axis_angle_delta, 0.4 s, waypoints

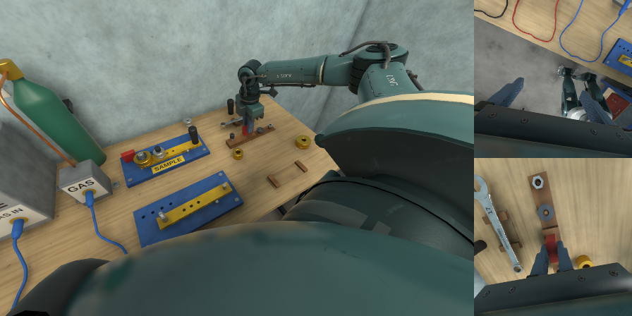R 465 -434 55, 0 -1 -100, -98 18 0, 17. L 259 326 326, 0 0 -100, 0 -100 0, 110. Base. Head -41 50. Camera 88 -51 515, 48 -42 -77, -66 -76 0

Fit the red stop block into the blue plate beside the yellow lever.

right position: -0.3 4.2 4.0; rotation: 0.69 -0.44 0.57 0.4; gripper: 0.0
left position: 0.0 0.0 0.0
base: 0.0 0.0 0.0
